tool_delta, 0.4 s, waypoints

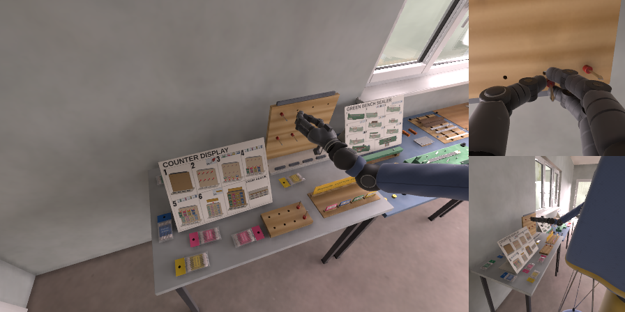R 292 516 753, -32 0 95, -93 -18 -31, 0, tips 0 -12 177, 15 8 178, -15 13 178. Base. Camera 1596, 0 70 71, 100 1 0

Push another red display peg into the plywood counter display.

R501492511497500500500t500503499i500499500m500496499 B500500500
